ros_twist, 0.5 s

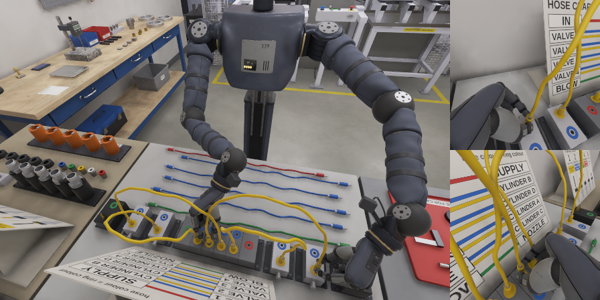R 703 -40 88, 54 26 -80, 41 -91 -1, 1, tips 14 35 124, 16 58 125, 7 45 63, -10 43 56, -22 42 51. L 713 255 89, -10 -63 -77, -99 9 6, 1, tips 12 -35 125, 16 -57 125, 7 -45 62, -10 -43 55, -22 -42 50. Base. Camera 940 94 674, -69 -20 -70, -24 97 -4

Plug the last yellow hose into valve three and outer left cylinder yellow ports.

right_twist: {linear: {x: 0.001, y: -0.003, z: -0.009}, angular: {x: 0.00, y: 0.00, z: 0.00}}
right_gripper: {position: 0.000}
right_thumb: {thumb_x: 0.000, thumb_y: 0.000, thumb_z: 0.000}
right_index: {index_x: 0.000, index_y: 0.000, index_z: 0.000}
right_middle: {middle_x: 0.000, middle_y: 0.000, middle_z: 0.000}
right_ring: {ring_x: 0.000, ring_y: 0.000, ring_z: 0.000}
right_little: {little_x: 0.000, little_y: 0.000, little_z: 0.000}
left_twist: {linear: {x: -0.004, y: 0.000, z: -0.008}, angular: {x: 0.00, y: 0.00, z: 0.00}}
left_gripper: {position: 0.000}
left_thumb: {thumb_x: 0.000, thumb_y: 0.000, thumb_z: 0.000}
left_index: {index_x: 0.000, index_y: -0.002, index_z: -0.001}
left_middle: {middle_x: 0.000, middle_y: 0.000, middle_z: 0.000}
left_ring: {ring_x: 0.000, ring_y: 0.000, ring_z: 0.000}
left_little: {little_x: 0.000, little_y: 0.000, little_z: 0.000}
cmd_vel: {linear: {x: 0.000, y: 0.000}, angular: {z: 0.000}}
